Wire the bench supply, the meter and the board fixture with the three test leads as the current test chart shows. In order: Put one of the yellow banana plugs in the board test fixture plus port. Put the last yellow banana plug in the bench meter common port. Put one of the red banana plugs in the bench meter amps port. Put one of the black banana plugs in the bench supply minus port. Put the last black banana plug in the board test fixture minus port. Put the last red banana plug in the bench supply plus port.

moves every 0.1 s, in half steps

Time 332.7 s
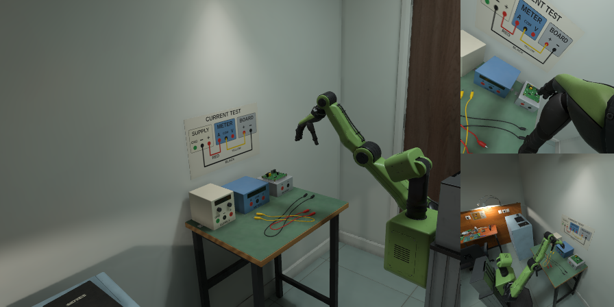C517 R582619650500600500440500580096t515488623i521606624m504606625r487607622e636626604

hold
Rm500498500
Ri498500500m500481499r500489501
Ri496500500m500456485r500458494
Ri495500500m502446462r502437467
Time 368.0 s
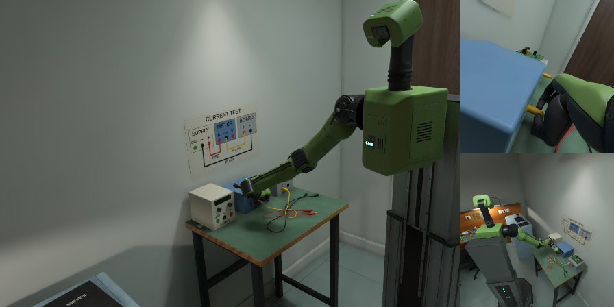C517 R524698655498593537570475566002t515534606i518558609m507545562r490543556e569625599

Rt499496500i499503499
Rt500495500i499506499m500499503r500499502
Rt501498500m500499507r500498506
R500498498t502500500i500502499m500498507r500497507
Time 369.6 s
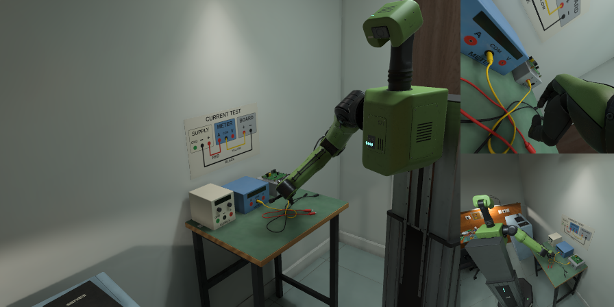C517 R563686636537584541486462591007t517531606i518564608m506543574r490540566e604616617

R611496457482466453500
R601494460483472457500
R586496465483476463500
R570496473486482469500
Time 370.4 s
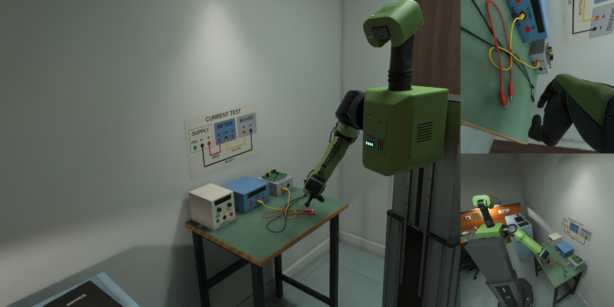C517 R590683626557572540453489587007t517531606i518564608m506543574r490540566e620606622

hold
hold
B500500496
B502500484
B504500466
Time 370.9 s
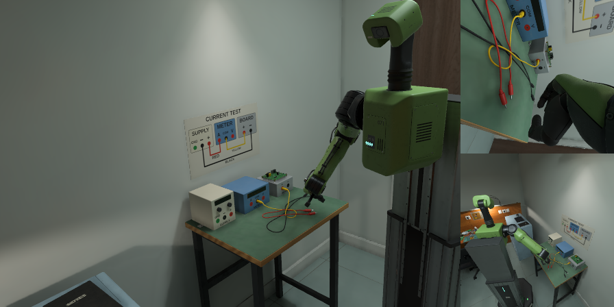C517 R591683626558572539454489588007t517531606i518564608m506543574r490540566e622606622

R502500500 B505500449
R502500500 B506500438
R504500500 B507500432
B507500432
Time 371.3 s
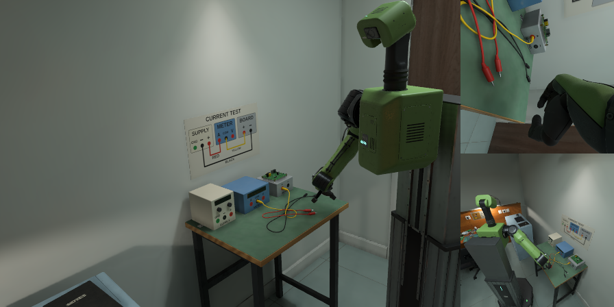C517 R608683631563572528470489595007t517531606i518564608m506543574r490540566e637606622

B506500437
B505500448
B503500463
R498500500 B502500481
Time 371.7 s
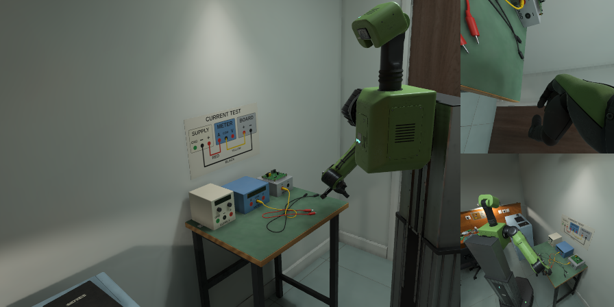C517 R624683633567572518485489598007t517531606i518564608m506543574r490540566e651606620

B506500499
R496498500 B519500516
B535501532
B547502544
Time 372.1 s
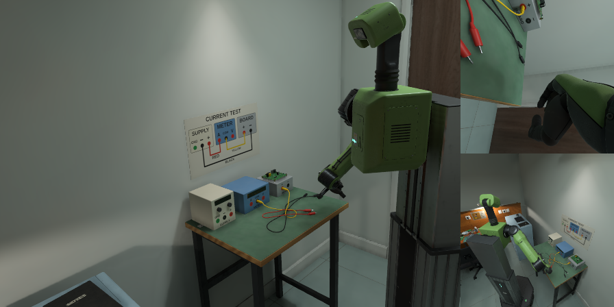C517 R615683633566572520482489598007t517531606i518564608m506543574r490540566e642606620

R486500499 B551502547
B546502541
B532501530
B515501515
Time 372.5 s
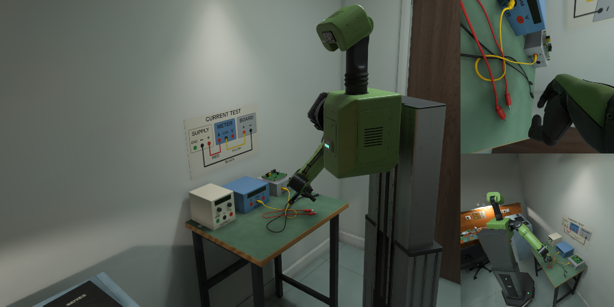C517 R581683629564571527471489595007t517531606i518564608m506543574r490540566e611606620

R514500501
hold
hold
hold
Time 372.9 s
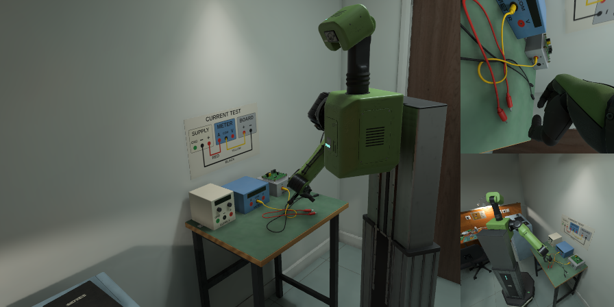C517 R582683629564572528471489595007t517531606i518564608m506543574r490540566e610606619

hold
hold
hold
R500518500496502500500
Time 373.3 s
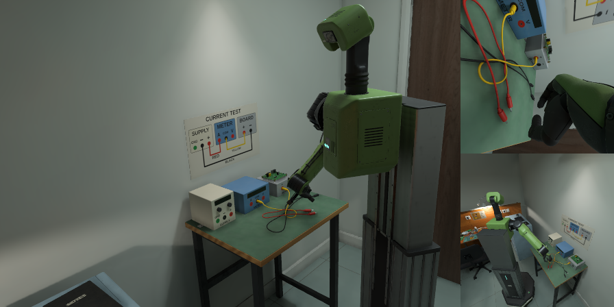C517 R581683629564572528471489595007t517531606i518564608m506543574r490540566e610606620

R496536500492504501500
R496546500492504501500
R496546502492504501500
R500538502492502501500
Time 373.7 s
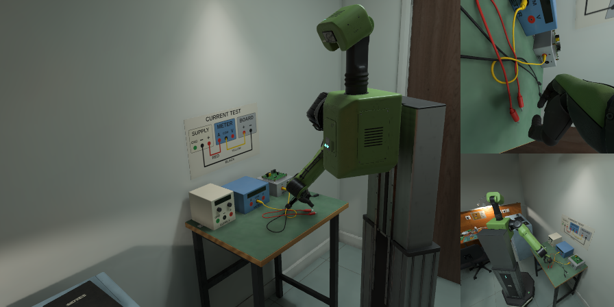C517 R581692629564573522474494596007t517531606i518564608m506543574r490540566e611611616

R502528500494502500500
R502514500
R500506500
hold
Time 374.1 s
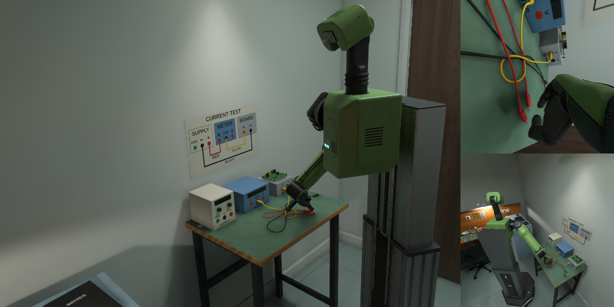C517 R581696629564574519475497597007t517531606i518564608m506543574r490540566e611613614

hold
R504514502498502500500
R510530503496504500500
R512538505496506500500
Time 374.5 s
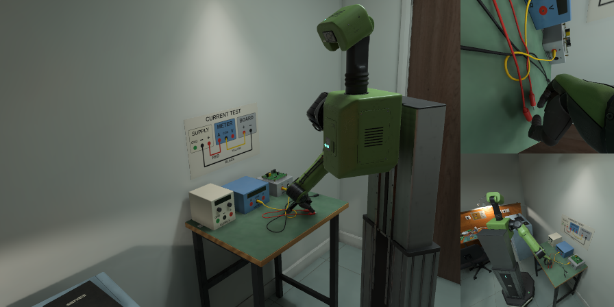C517 R582700630565574517476499597007t517531606i518564608m506543574r490540566e611615613

R510538505496506500500
R506530504496504500500
R506522500496502500500
R504514500
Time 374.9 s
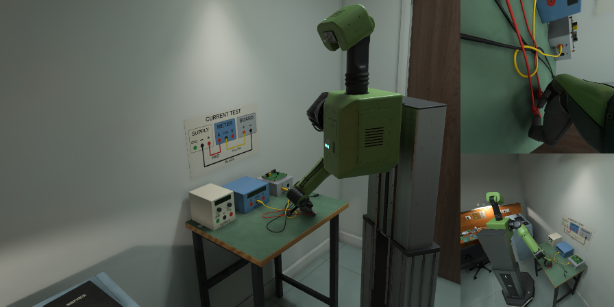C517 R584704630565575514479500598007t517531606i518562607m506543574r490540566e611617610

hold
hold
hold
hold
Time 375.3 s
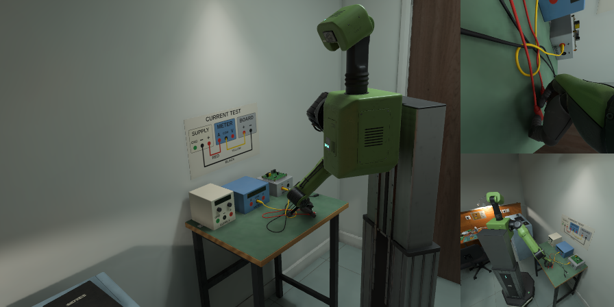C517 R584705630565575513479501598007t517531606i518563607m506543574r490540566e612618610

hold
hold
R498502500t500504500i500496500
R496502500i500496500
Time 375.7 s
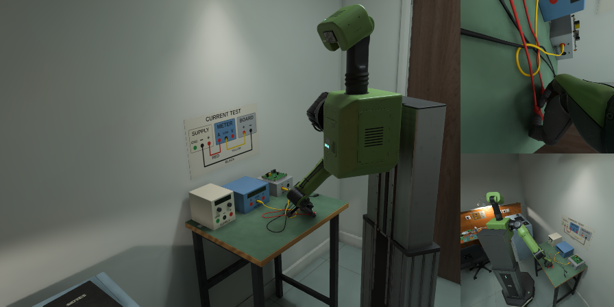C517 R584705630565575513479501598005t517533606i518563608m506543574r490540566e612618610

Rt500504500i500495500
Ri501495500
Ri501495500
R496500498t501501500i501494500
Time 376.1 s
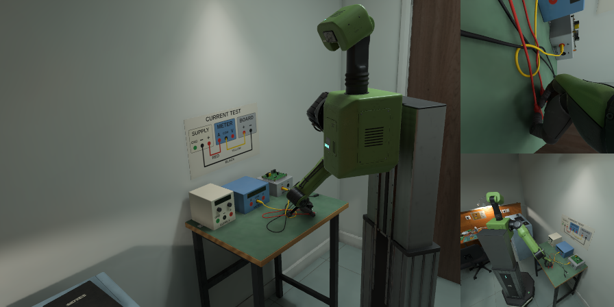C517 R584705630565575513479501598002t517535606i518562608m506543574r490540566e611618610

R494486496500498500500t501497500
R490472497502494500500t500498500i500498499
R486458501498482498500t500503498i500498497m500500499r500500499
R478452502492468497500t500507497i500497497m501500497r500500497
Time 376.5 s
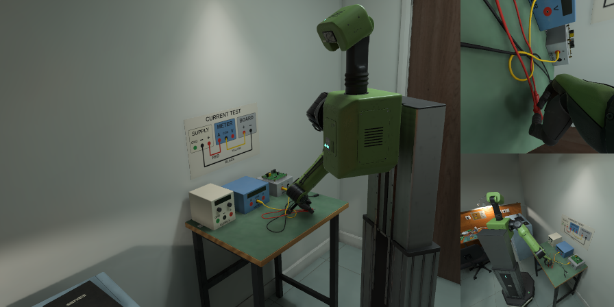C517 R581699630564574519471501596002t518534606i518559607m506543574r490540565e611615613

R462450507488452495500t500505498i500498499
R443454510486444495500i500497499m500500497r500500497
R419462514485438491500m500500497r500500497
R403472514487436489500t501505498i501495498m500500497
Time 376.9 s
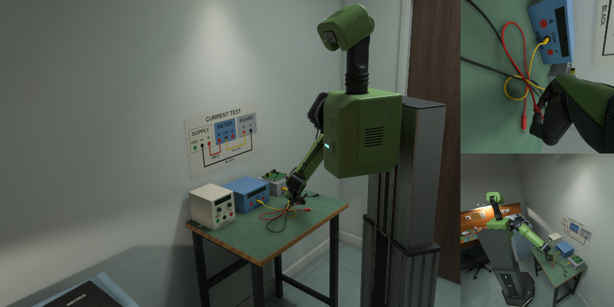C517 R568690634557574536436513575001t517535606i518559608m507543569r490540561e606602623

R386482511489436489500t501506497i501494497m500500497r500501497
R378488507491438489500t501507497i501493497m500500497
R376494504493438487500t501508496i501493496m500500497r500501497
R382500501495436486500t501509495i502492496m500500497
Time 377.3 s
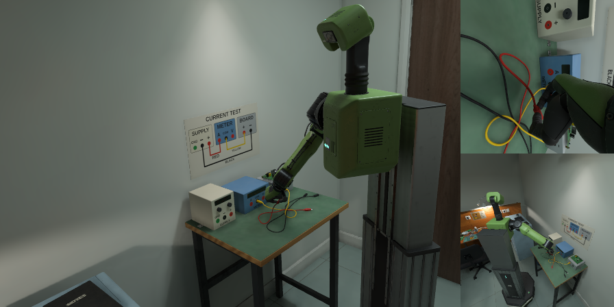C517 R542688636543572554411524539001t517535606i518559608m507543566r490541558e595600628

R396508500497436484500t501510494i502491495r500501498
R414514499497436486500m500501498
R434522497497436486500t501510495r500501499
R451528494497436488500
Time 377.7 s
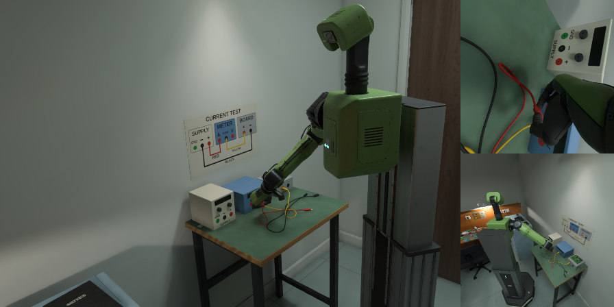C517 R525692636523569568406534496001t517535606i519559608m507544563r490542556e592604626

R465530491497434490500
R475528490497436492500
R483522493500440494500
R490516495500446496500
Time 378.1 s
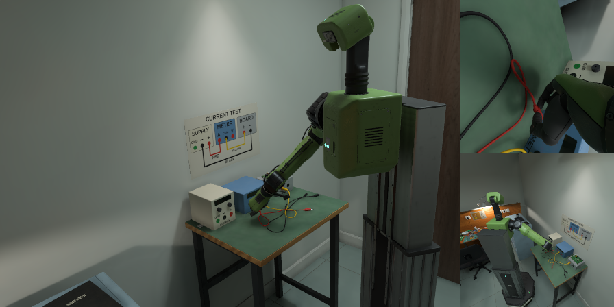C517 R519697634495569572419539456001t517535606i519559608m507544563r490543556e593605625

R496510496500454498500
R500506498498462498500
R502502500498472498500t502507497i501493497m500501499r500501500
R502500500500480498500t501505498i500496498
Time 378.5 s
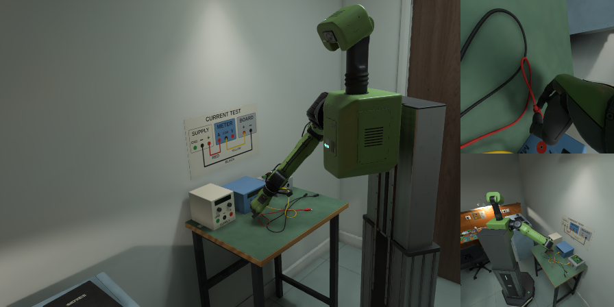C517 R518698634478570568433540437001t518535606i519559608m507545563r490543556e592601628

hold
R502500500500496500500
hold
hold
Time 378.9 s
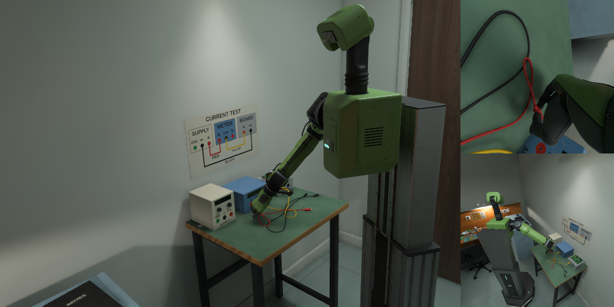C517 R519699634476570567435540435002t518535606i518559608m507545562r490543556e592600628

R505494518502502496500
R511492535504504494500
R510492545504502494500
R501494544
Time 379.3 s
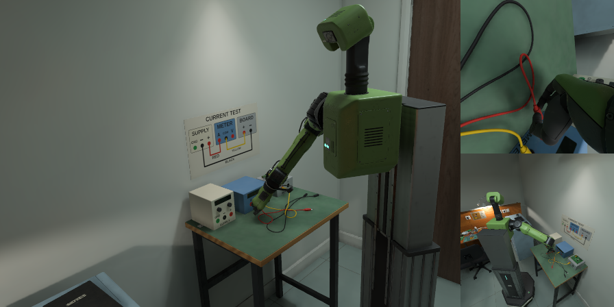C517 R520697641479570569436543437002t518535606i518559608m507545562r490543556e590595630

R489494537498500502500
R484498529494500506500
R485498519
R491500511496500504500
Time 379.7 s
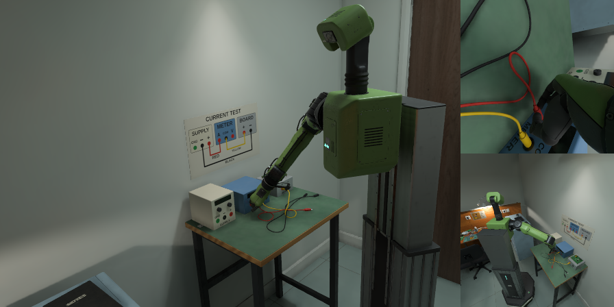C517 R518697646477571567435540436002t518535606i518559608m507545562r490543556e587594631

R492500507
R494500504498500502500
R494500504498500502500
R494500506498500502500
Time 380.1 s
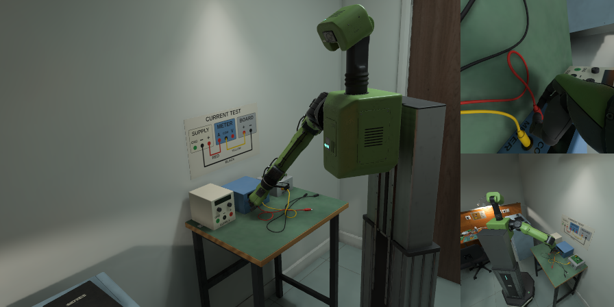C517 R516697647476571566434537435002t518535606i518559608m507545562r490543556e587594631

hold
Rt501506497i501495498
Rt500507496i501494497
Rt500508496i501493497
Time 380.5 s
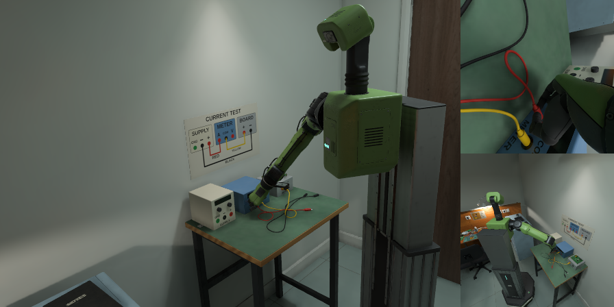C517 R516697648475571565434537435002t518536606i518559608m507545562r490543556e587595631

Rt500509495i501492496
Rt501510495i502491496
Ri502490495
hold
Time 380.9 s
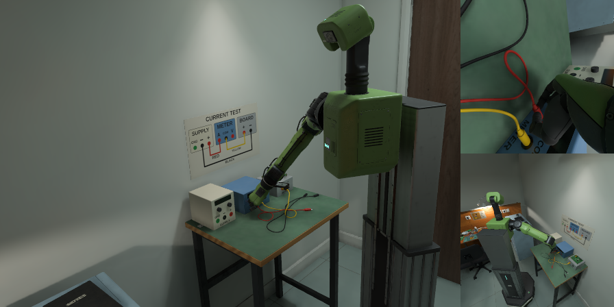C517 R516697648475571566434537435001t518536606i519559608m507545562r490543556e587595631

hold
R496500504498500502500
R493498509t502515491i503485492m500500501
R493498511498502502500t502521486i504480487
